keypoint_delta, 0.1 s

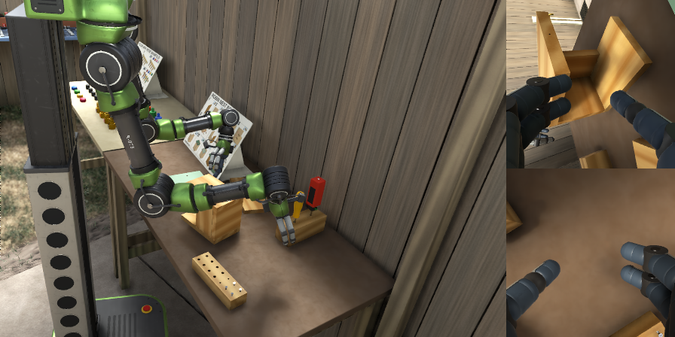R 186 782 1018, 33 94 -4, 21 -12 -97, 55, tips 0 -37 146, 12 35 146, -12 35 146. L -66 792 1392, -19 44 -87, 15 89 42, 35, tips 0 27 145, 12 -25 147, -12 -25 146. Base. Camera 1781, 5 48 88, 99 -11 0

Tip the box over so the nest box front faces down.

R500500500499501504501500495t500500500i500500500m500500500 L492524484530445462540427487t500500500i500500500m500500500 B500500500
